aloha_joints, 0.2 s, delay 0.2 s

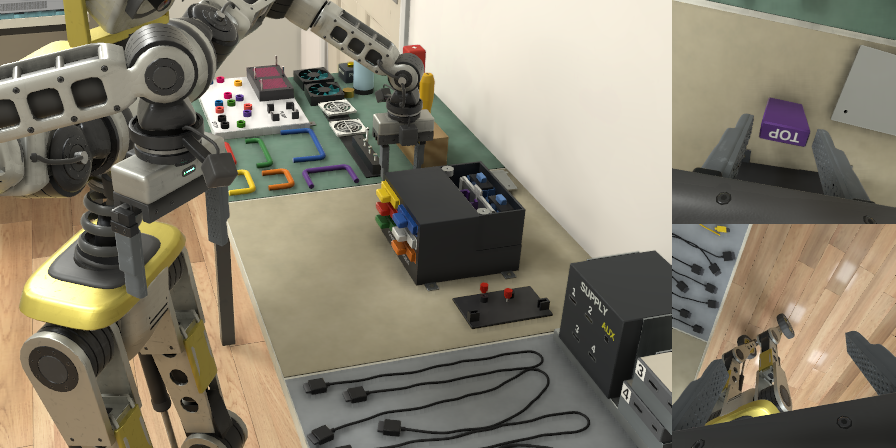R joints 11 115 16 118 -54 100 -131, 290 -349 413, 0 0 -100, -29 -96 0, 110. L joints 53 93 -83 89 -87 60 -64, 301 561 73, 0 0 -100, 86 52 0, 56. Torso joints 473. Base. Camera 691 -1079 931, -26 82 -50, 95 31 1
[0.924, 1.622, -1.454, 1.551, -1.524, 1.045, -1.110, 0.51, 0.193, 2.015, 0.272, 2.068, -0.948, 1.740, -2.278, 1.00, 0.473, 0.000, 0.000, 0.000]

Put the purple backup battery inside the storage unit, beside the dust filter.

[0.917, 1.616, -1.460, 1.545, -1.524, 1.030, -1.108, 0.51, 0.193, 2.015, 0.272, 2.068, -0.949, 1.740, -2.278, 1.00, 0.474, 0.000, 0.000, 0.000]
